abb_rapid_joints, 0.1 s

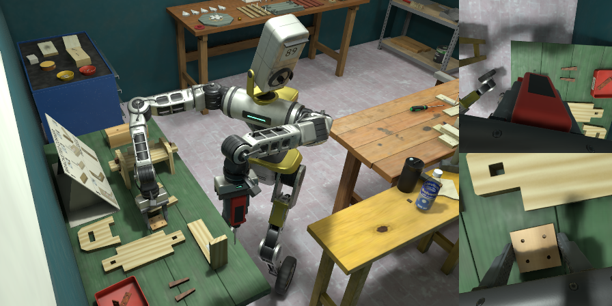R joints 86 51 -108 93 90 -56 -16, 487 -226 835, 13 20 -97, 85 -52 0, 63. L joints 122 10 -117 44 121 -98 75, 573 147 1164, 6 6 -100, 72 -69 1, 42. Torso joints 409. Base. Camera 1267 475 1988, -70 -35 -63, -46 89 1
T_ROB_R: MoveAbsJ [85.8,50.6,-107.8,93.3,89.8,-55.9,-16.4], vmax, fine, tool0;
T_ROB_R: g_MoveTo 63.0;
T_ROB_L: MoveAbsJ [122.2,10.4,-117.2,44.2,121.4,-97.9,74.8], vmax, fine, tool0;
T_ROB_L: g_MoveTo 41.9;
Set_torso [409.2];
Set_base [0.0,0.0,0.0];

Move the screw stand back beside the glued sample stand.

T_ROB_R: MoveAbsJ [85.9,50.6,-107.8,93.3,89.7,-56.0,-16.3], vmax, fine, tool0;
T_ROB_R: g_MoveTo 21.4;
T_ROB_L: MoveAbsJ [122.3,10.4,-117.1,44.3,121.4,-98.0,74.8], vmax, fine, tool0;
T_ROB_L: g_MoveTo 31.8;
Set_base [0.2,0.1,0.0];
